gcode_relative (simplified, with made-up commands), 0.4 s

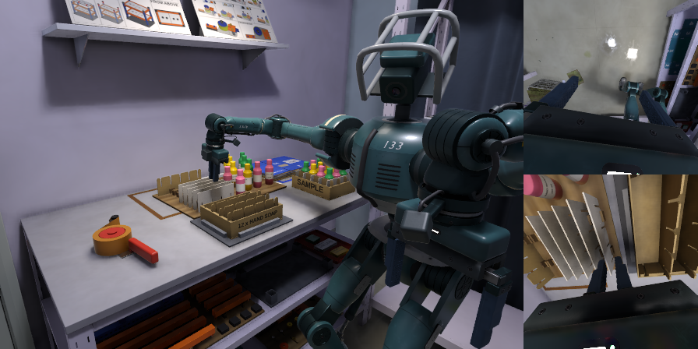R 405 -499 146, 3 -15 -99, -26 95 -15, 17. L 426 406 239, 0 0 -100, 0 -100 0, 110. Base. Camera 774 610 512, -44 -85 -29, -89 46 0

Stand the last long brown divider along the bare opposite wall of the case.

T1 G91 G1 X25.6 Y-88.7 Z5.6 A-6.8 B-2.2 C1.0 S16.5
